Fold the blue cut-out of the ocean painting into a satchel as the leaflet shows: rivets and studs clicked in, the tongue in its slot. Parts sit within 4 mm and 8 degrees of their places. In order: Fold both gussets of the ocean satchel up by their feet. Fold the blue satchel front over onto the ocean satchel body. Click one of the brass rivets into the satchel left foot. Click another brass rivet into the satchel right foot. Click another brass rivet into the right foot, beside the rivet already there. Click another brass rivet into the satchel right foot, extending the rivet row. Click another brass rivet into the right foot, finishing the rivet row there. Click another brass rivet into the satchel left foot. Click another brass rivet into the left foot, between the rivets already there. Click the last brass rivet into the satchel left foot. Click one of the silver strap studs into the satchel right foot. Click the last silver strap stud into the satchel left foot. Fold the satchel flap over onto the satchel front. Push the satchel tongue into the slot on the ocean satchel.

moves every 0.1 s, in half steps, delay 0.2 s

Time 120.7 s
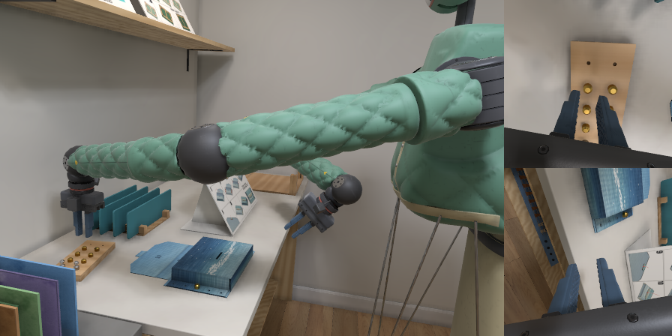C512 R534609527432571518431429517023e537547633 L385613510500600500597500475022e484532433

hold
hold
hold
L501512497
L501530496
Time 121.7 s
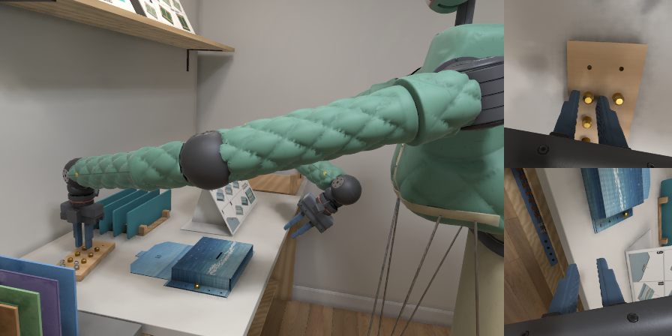C512 R534610527432571518431429517023e537547633 L385623509500600500597500475022e485536436

hold
hold
hold
L503488501
L503474501
L504446501
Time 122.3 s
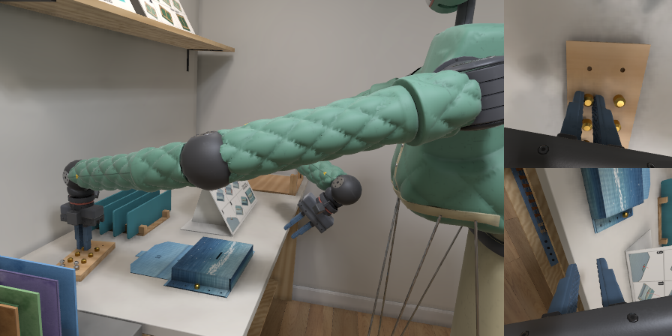C512 R534610527432571518431429517023e537547633 L385622509500600500597500475013e485536436

L515426501
L554438509e497480467
R502498499 L596466520e505496447
L621486526e509508446
L628500527e512516456
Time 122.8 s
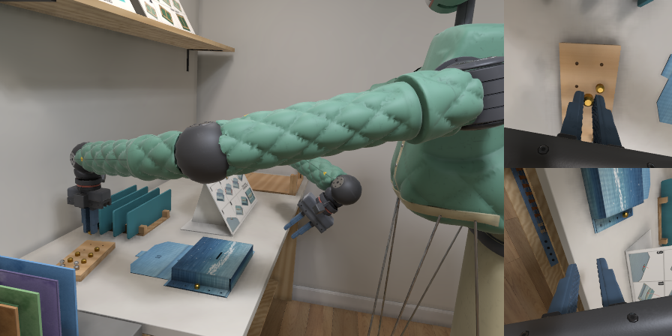C512 R534610527432571518431429517023e537547634 L395609512499600500597501475013e485530423

L628506527e513520464
L626508528e512520473
L631510529e510522480
L626508528e510524486
L627508530e509522490
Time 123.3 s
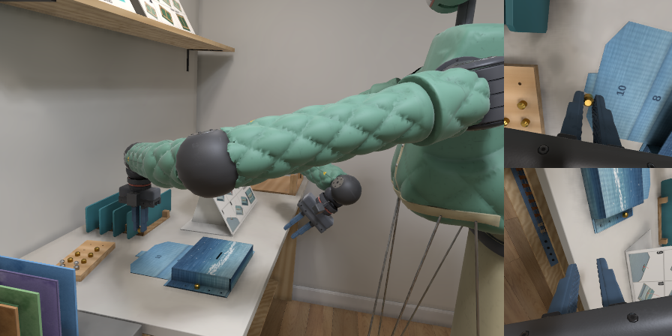C512 R534610527432571518431429517023e537547634 L430611519499600500597501475013e488533409

L627506530e508522497
L629508529e507524502
L633510528e506526506
L628508527e504526511
L622506528e503528516
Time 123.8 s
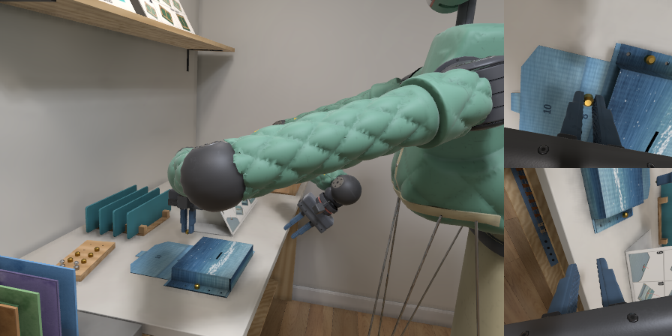C512 R534610527432571518431429517023e537547634 L464613527500600500597500475013e491537405

L606506525e503526520
L585504519
L548502511
L516498503
hold
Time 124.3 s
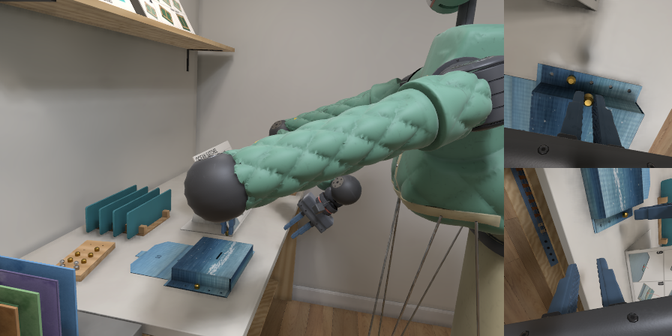C512 R534610527432571518431429517023e537547634 L489615532500600500597500475013e492542408

hold
L502498499
hold
L503510501
L499530503
L499544503501500502500
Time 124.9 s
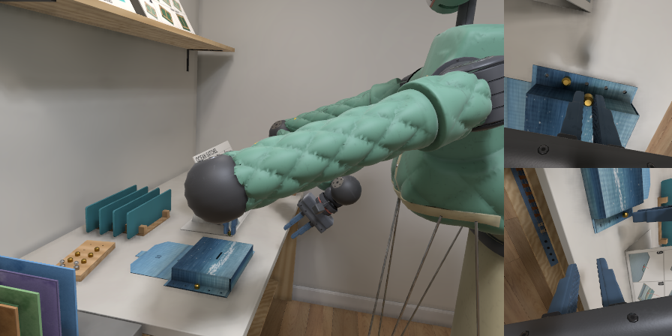C512 R534610527432571518431429517023e537547634 L489615532500600500597500475013e492543408

L501542502
L503532501
L502526499
L502514499
L502508499
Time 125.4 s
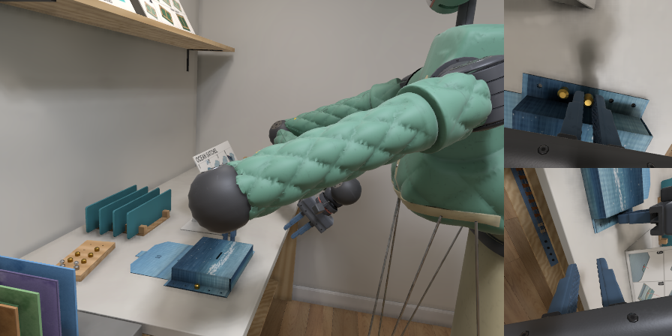C512 R534610527432571518431429517023e537547634 L488626533500600500597500475013e494548409

L502506499
hold
hold
L500498500
hold
hold
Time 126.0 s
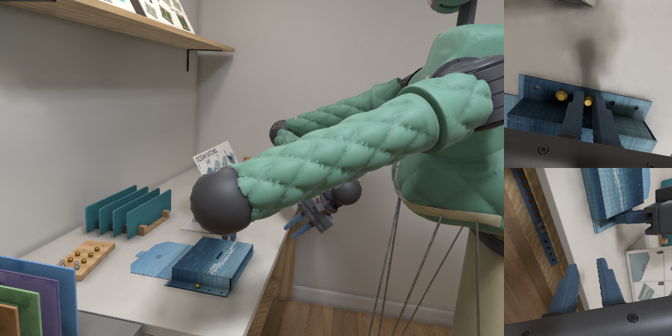C512 R534610527432571518431429517023e537547634 L488626533500600500597500475013e494548409

hold
L502496499
hold
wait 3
L502498499500500500510
hold
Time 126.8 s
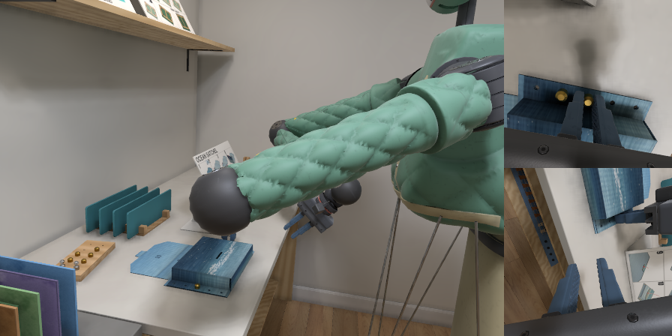C512 R534610527432571518431429517023e537547634 L488626533500600500597500475013e494548409

hold
L503496501
L503500501
L502506499
L504498501
L505480502
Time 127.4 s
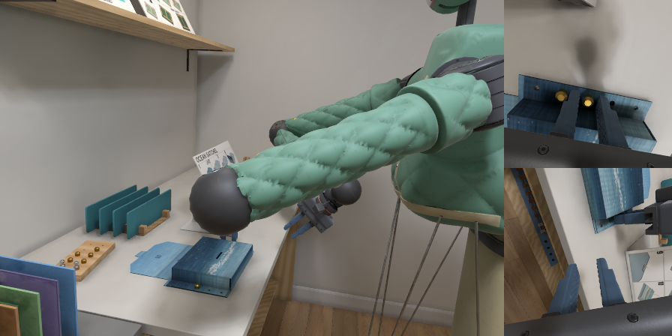C512 R534610527432571518431429517023e537547634 L488627533500600500597500475023e494549409

L503456503
L501432502
L483426495
L450432485
L418452478
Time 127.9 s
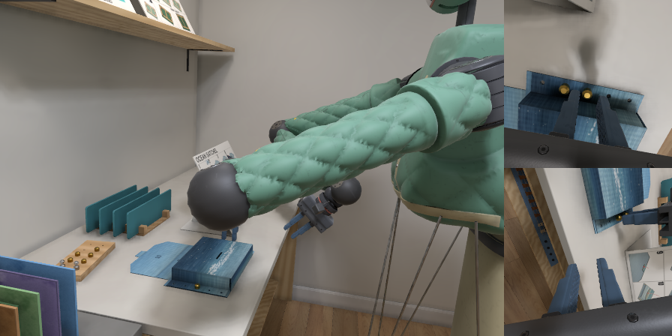C512 R534610527432571518431429517023e537547634 L488617533500600501597500475023e492543408

L393478474e493472492
L386498470e494480500
L386504470e495488504
L384504471
L384502471
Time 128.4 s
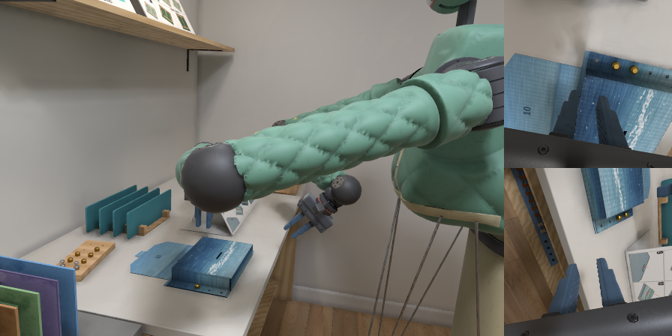C512 R534610527432571518431429517023e537547634 L462609527500600500597500475023e490536405

L386502470
L388502471
L386504472e488496540
L385504472499500503500e485492550
L386502472
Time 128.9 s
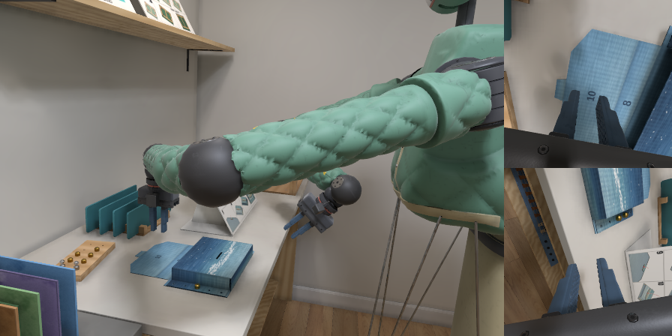C512 R534610527432571518431429517023e537547634 L430611518501600500597500475023e489534409

L388502471
L397502472
L417500480
L444500486
L479498495
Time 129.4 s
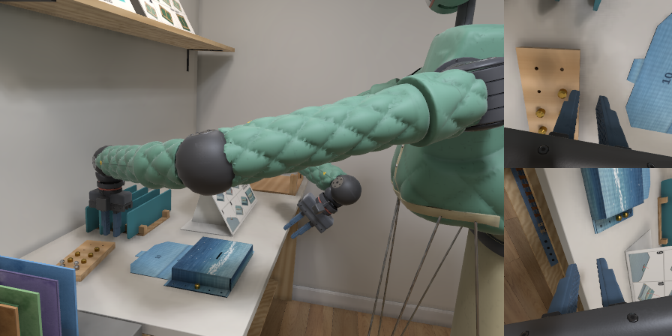C512 R534610527432571518431429517023e536547634 L399613510500600500597500475023e486533421

hold
hold
hold
hold
L503518503e500512532
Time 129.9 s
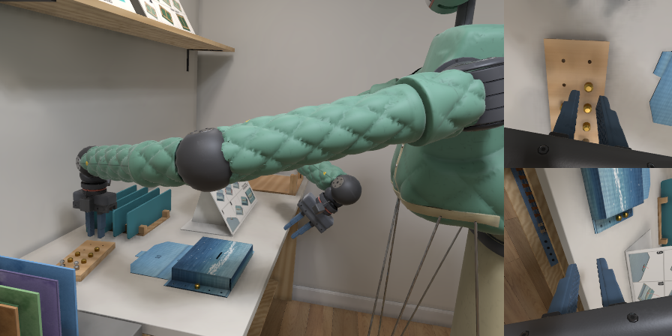C512 R534609527432571518431429517023e536547634 L394613509500600500597500475023e486533423

L505536502e499520539
L504542501499498498500
L502536499
L502522499
L502510499501500502477
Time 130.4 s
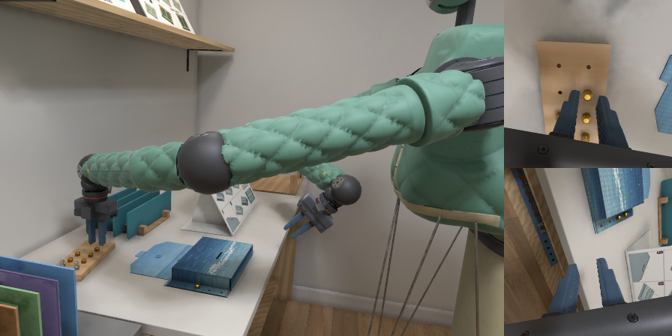C512 R534610527432571518431429517023e537547634 L394621509501600500597499476023e486536426

hold
hold
hold
hold
L503488501
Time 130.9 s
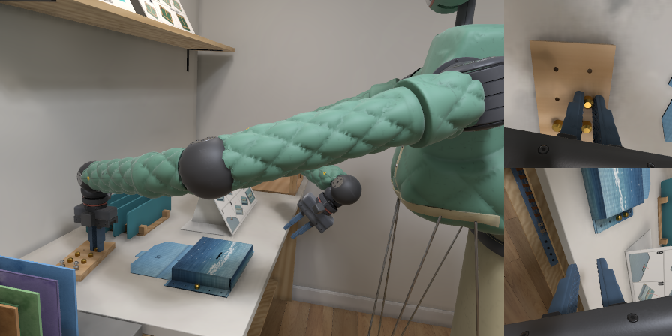C512 R534610527432571518431429517023e536547634 L394624509500600500597500476013e486537426

L504474501
L504446499
L513428500
L552436509e495478480
L594460520e504490463
L616484523e510506461
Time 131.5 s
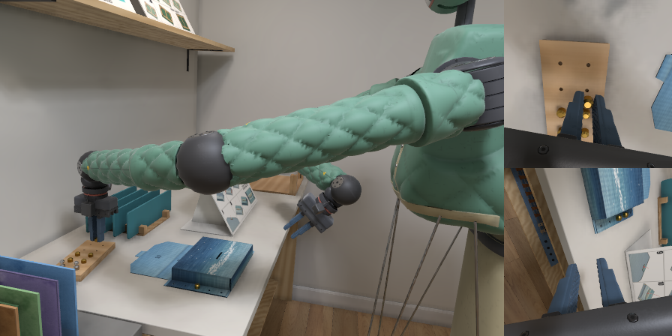C512 R534610527432571518431429517023e536547634 L396612510499600500597501476013e486532419

L624500527e510516469
L626508528e511524477
L628510527e511522482
L626508528e510520486
L624506529e508522493
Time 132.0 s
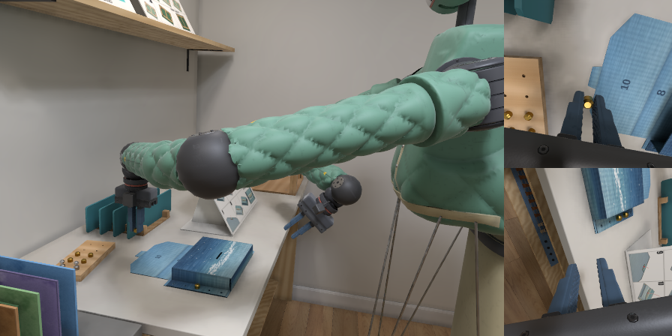C512 R534610527432571518431429517023e537547634 L428610516499600500597501476013e489533406

L628508527e508524497
L627508526e508526499
L624508527e506526506
L624508529e504524511
L624508527e503526516
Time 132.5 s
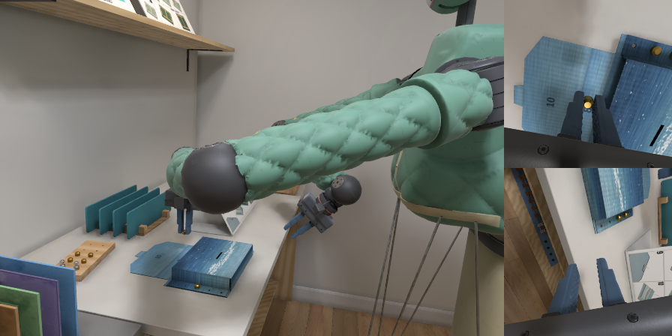C512 R534609527432571518431429517023e537547634 L462613523499600500597501476013e492538402

L624506527e503528520
L605504523
L580504517
L548502509
L516498503
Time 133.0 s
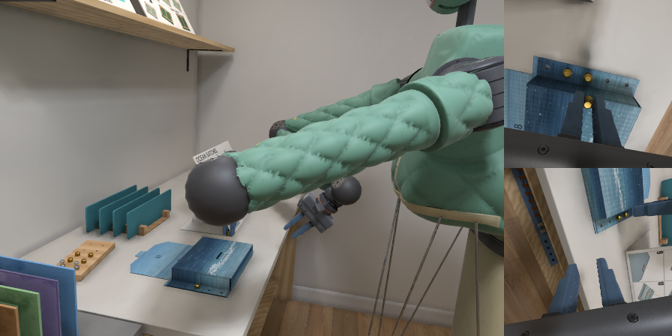C512 R534610527432571518431429517023e537547634 L493615530499600500597501476013e493544406

hold
hold
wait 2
L500496500
hold
hold
